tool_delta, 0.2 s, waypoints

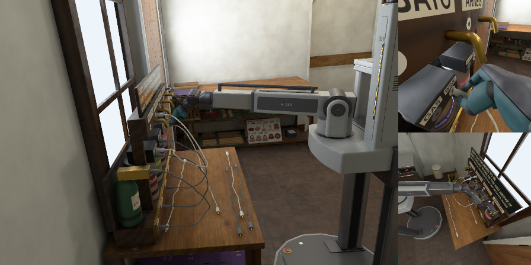R -200 497 1513, -60 78 -16, -14 9 99, 0, tips 17 38 121, 16 63 122, 7 32 70, -8 29 64, -17 31 56. Base. Camera 798, -3 34 94, 100 8 0

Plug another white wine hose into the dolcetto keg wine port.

R500500499500501501500t500499500i500501500m500500500r501500500l501500501 B500500500
